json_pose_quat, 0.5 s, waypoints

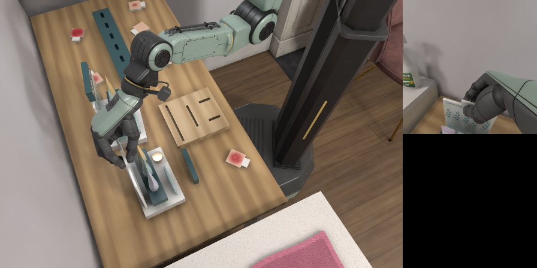R 462 499 242, -16 44 -89, 88 48 7, 1, tips 19 45 148, 31 65 150, 8 65 150, -13 52 67. Base. Camera 249 795 934, 5 -48 -88, -100 -10 0
{"arm": {"position": [0.462, 0.499, 0.242], "rotation": [0.186, -0.489, -0.839, -0.151], "gripper": 0.001, "thumb": [0.019, 0.045, 0.148], "index": [0.031, 0.065, 0.150], "middle": [0.008, 0.065, 0.150], "ring": [-0.013, 0.052, 0.067]}, "base": [0.000, 0.000, 0.000]}

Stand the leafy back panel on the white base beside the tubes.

{"arm": {"position": [0.467, 0.493, 0.242], "rotation": [0.198, -0.489, -0.835, -0.157], "gripper": 0.000, "thumb": [0.020, 0.058, 0.144], "index": [0.029, 0.058, 0.147], "middle": [0.007, 0.057, 0.146]}}
